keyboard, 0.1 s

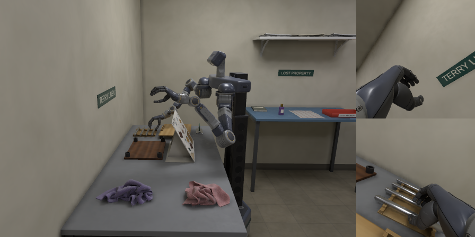R -217 653 2266, -33 91 -25, -94 -34 2, 34, tips 15 22 124, 21 71 125, 4 72 125, -12 72 122, -28 74 109. L -141 263 1552, -91 38 -15, 37 93 6, 34, tips 15 -22 124, 21 -71 126, 4 -71 125, -12 -72 122, -27 -74 109. Base. Camera 1508, 0 24 97, 100 0 0

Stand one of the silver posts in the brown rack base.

R> f5 x1 L> x1
